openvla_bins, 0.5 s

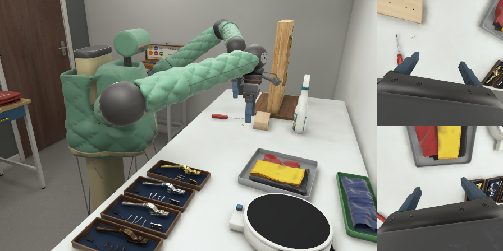R 225 -36 1030, -1 96 28, -32 26 -91, 97. L 226 -146 1296, 7 97 24, -34 25 -91, 98. Base. Camera 558, 0 -92 -39

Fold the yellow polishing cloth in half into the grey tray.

77 111 155 142 116 122 251 118 94 197 143 114 124 253 128 128 128
